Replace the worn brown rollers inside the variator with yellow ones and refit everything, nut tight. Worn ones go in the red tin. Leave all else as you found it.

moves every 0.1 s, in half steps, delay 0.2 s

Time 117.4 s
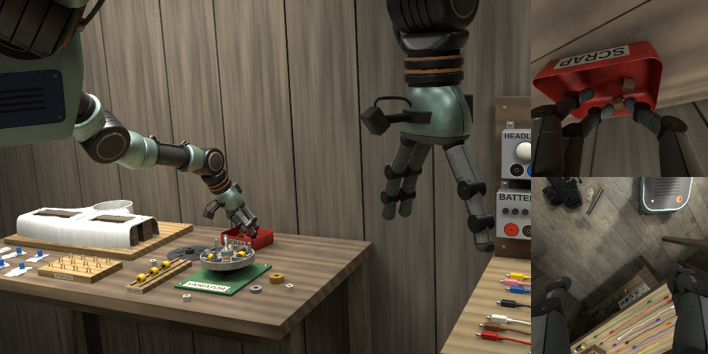C512 R544552416500600500461500592126t500425646i512574647m488574647e492445380 L480623661537588530441496581027t500516646i512459646m488485647e410544586

Lm500498500
hold
Lt500499500
hold
hold
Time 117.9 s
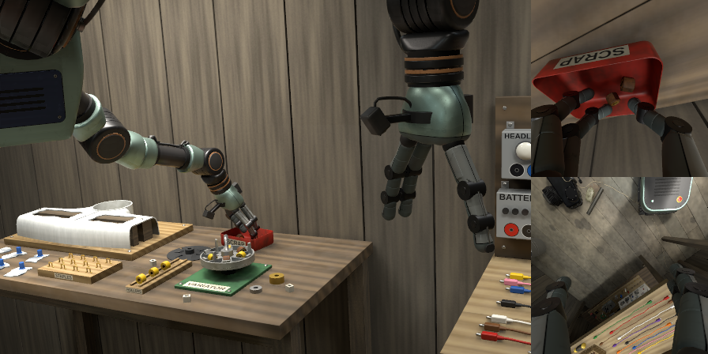C512 R544552416500600500461500592126t500425646i512574647m488574647e492445380 L480623661537588530441496581032t500520645i512459646m488483647e410544586

L496494499
L496488499
L498478499
L496470499499502502500
L490466492500506504500
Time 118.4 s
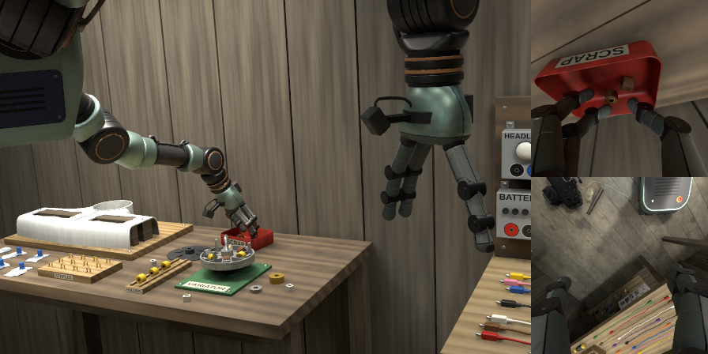C512 R544552416500600500461500592126t500425646i512574647m488574647e492445380 L480623661537588530441496581031t500519645i512459646m488482647e409544586

L484464481502514507500
L465470463503528514500
L448478445506542524500
L434486427507556531500
L427490418507566533500
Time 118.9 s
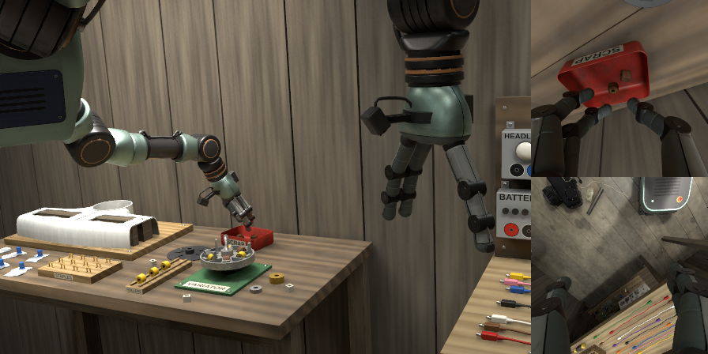C512 R544552416500600500461500592126t500425646i512574647m488574647e492445380 L476615657534590528451492587031t500519645i512459646m488482647e400545587

L420494413504572534500
L419494410500574532500
L420494413497574529500
L420494413495576528500
L420494413493576528500
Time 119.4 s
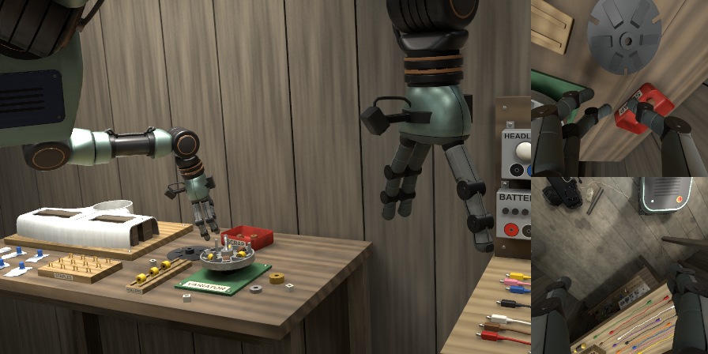C512 R544552416500600500461500592126t500425646i512574647m488574647e492445380 L459613638522596518504481598031t500519645i512459646m488482647e377545586

L425496417493572523500
L432502426490564520500
L444510439490554515500
L463518462492534510500
L480524479496518505500
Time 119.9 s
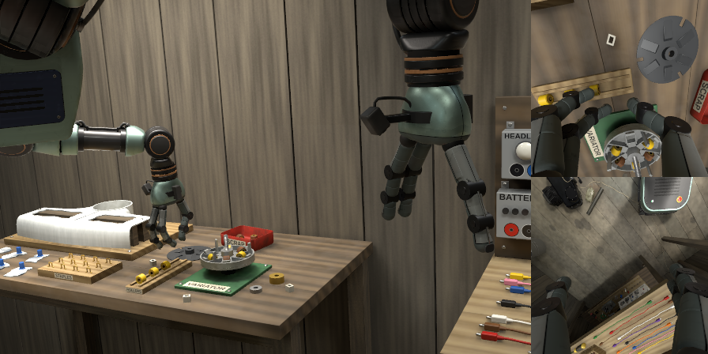C512 R544552416500600500461500592126t500425646i512574647m488574647e492445380 L438612614504600504570494571031t500519645i512459646m488482647e361536588

L491522490499508502500
L497514497
L498506499
hold
hold
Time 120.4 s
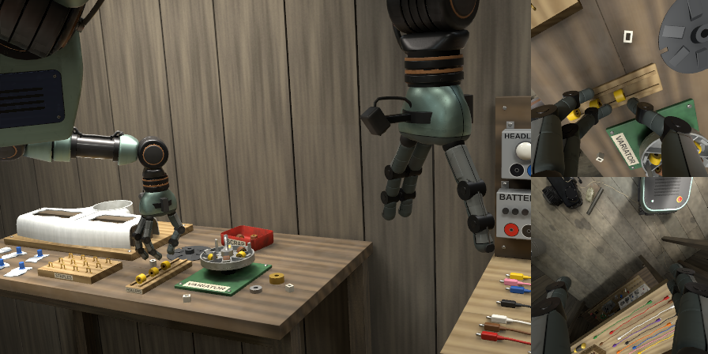C512 R544552416500600500461500592126t500425646i512574647m488574647e492445380 L433617608500600500582500557031t500519645i512459646m488482647e359539584

hold
L499504502
L499510502500498500500
L497516501
L498520499
L500518500
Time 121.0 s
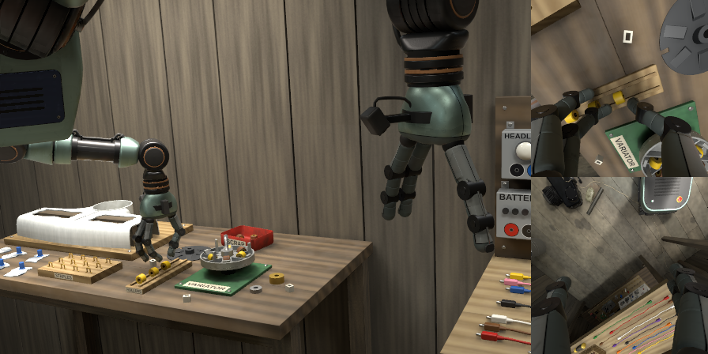C512 R544552416500600500461500592126t500425646i512574647m488574647e492445380 L433618608500600500582500557031t500519645i512459646m488482647e359540583

L500512500
L498506499
hold
hold
hold
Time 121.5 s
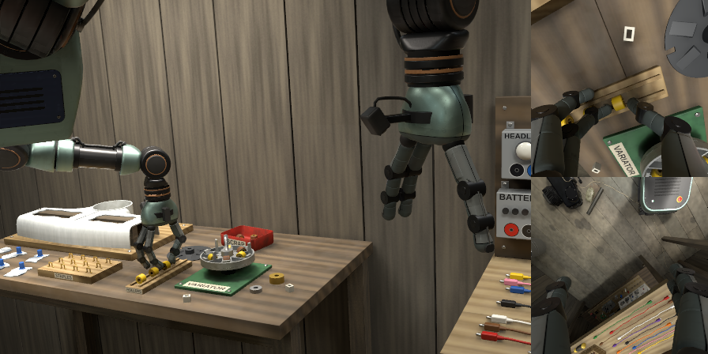C512 R544552416500600500461500592126t500425646i512574647m488574647e492445380 L433623608500600500581500558031t500519645i512459646m488482647e361543581

Lt500495500m500504500
hold
Lm500504500
Lm500504499
hold
Lm500505499
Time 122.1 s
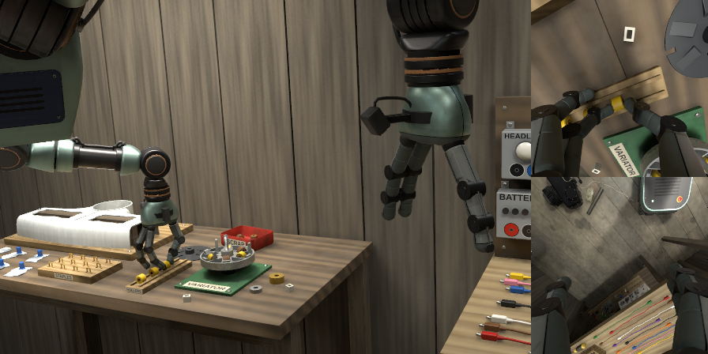C512 R544552416500600500461500592126t500425646i512574647m488574647e492445380 L433623608500600500581500558025t500515645i512459646m488486647e361543581

Lt500498500
hold
Lt500497499m500504499
Lt500497499m500505499
Lt500496499
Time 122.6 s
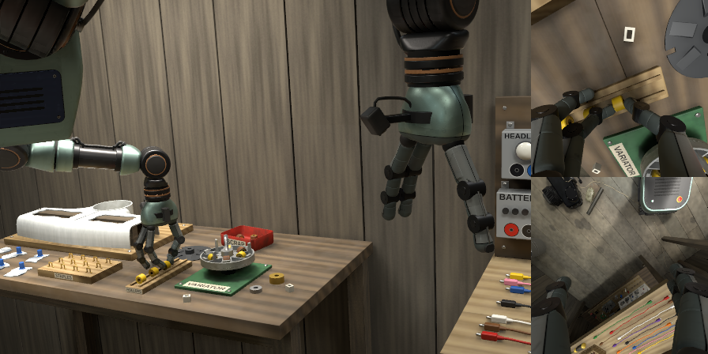C512 R544552416500600500461500592126t500425646i512574647m488574647e492445380 L433623608500600500581500558024t500515646i512459646m488488647e361543581

hold
hold
L498496499
L498490499
L498482499
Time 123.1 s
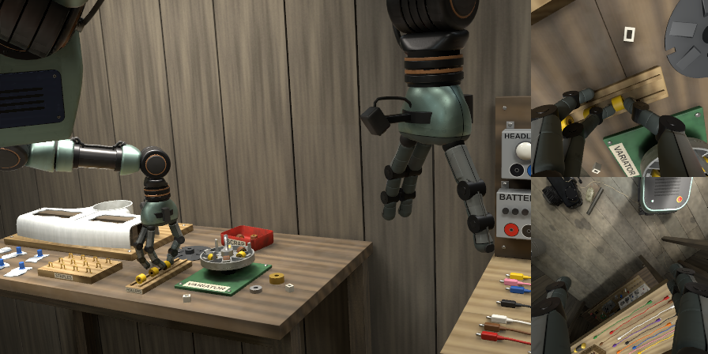C512 R544552416500600500461500592126t500425646i512574647m488574647e492445380 L433623608500600500581500558024t500514646i512459646m488488648e361543581

L503474499
L514466497
L529462496
L552462495501500503500
L571464494500500504500
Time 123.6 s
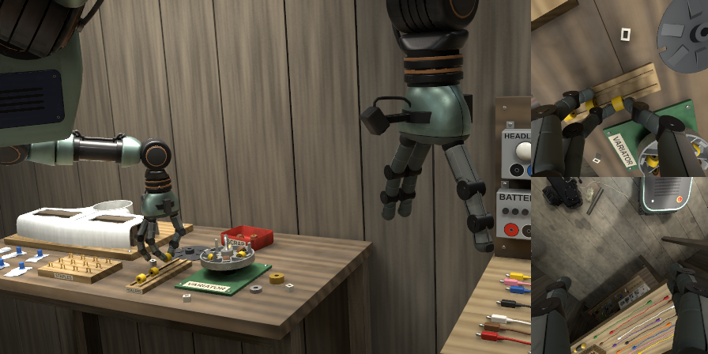C512 R544552416500600500461500592126t500425646i512574647m488574647e492445380 L435617608500600500582500558024t500514646i512459646m488488648e360541583

L585466492502500505500
L592470491
L578480492503500503500
L558492495
L534504496
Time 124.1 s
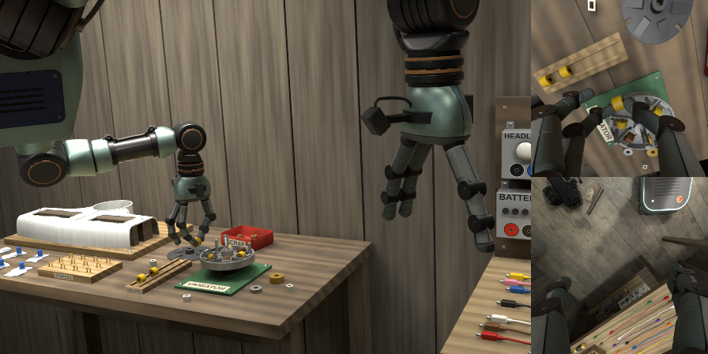C512 R544552416500600500461500592126t500425646i512574647m488574647e492445380 L452609607497600501581502558024t500514646i512459646m488488648e380552577

L516512498502500501500
L504512500
L500508500
L497504501
hold
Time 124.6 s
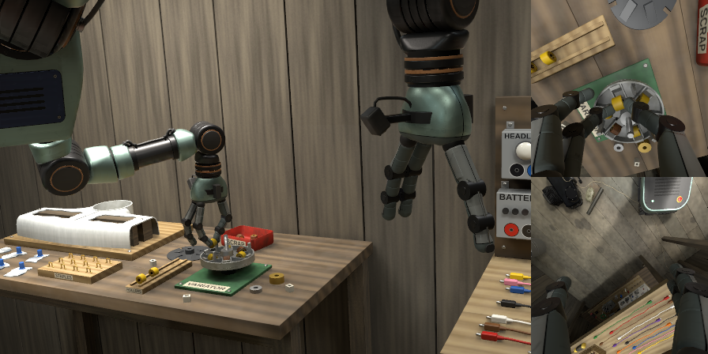C512 R544552416500600500461500592126t500425646i512574647m488574647e492445380 L462610606495600503581502558024t500514646i512459646m488488648e392557572

hold
hold
L498502499
L498506499498502499500
L498510499498504499500
L498514499
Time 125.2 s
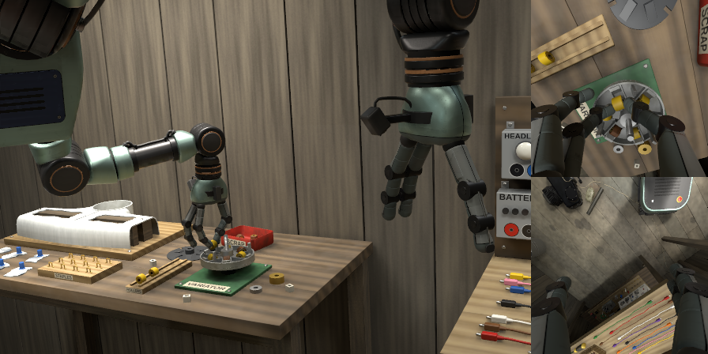C512 R544552416500600500461500592126t500425646i512574647m488574647e492445380 L462611606495600503581502558024t500514646i512459646m488488648e392557571

L498516499500502500500
L496516499
L498510499
L498508499
hold
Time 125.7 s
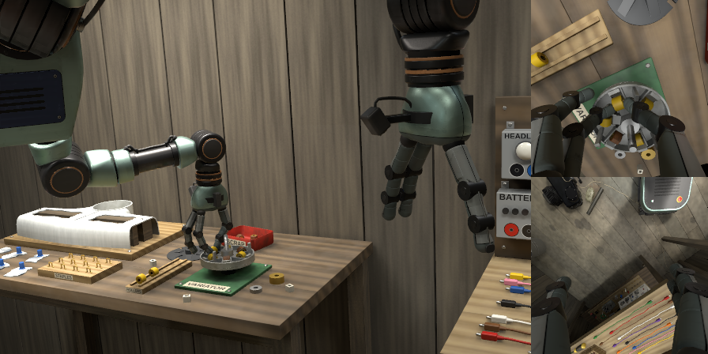C512 R544552416500600500461500592126t500425646i512574647m488574647e492445380 L462615606496600502583503556024t500514646i512459646m488488648e392557570

hold
hold
Lt500503499m500497500
hold
Lt500503499
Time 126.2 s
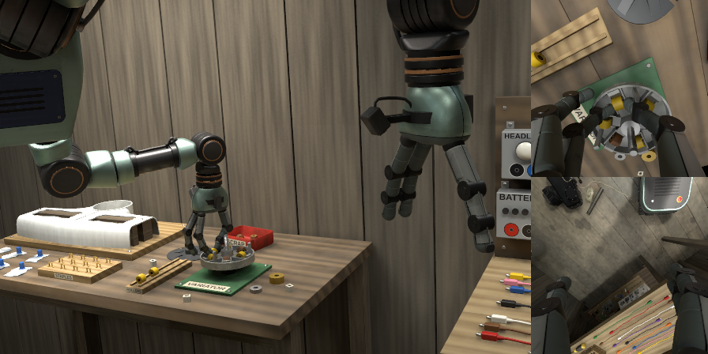C512 R544552416500600500461500592126t500425646i512574647m488574647e492445380 L462616606496600502583502556024t500514646i512459646m488487648e392557570

Lt500505500m500497500
hold
Lt500502500m500498499
hold
Lt500499500
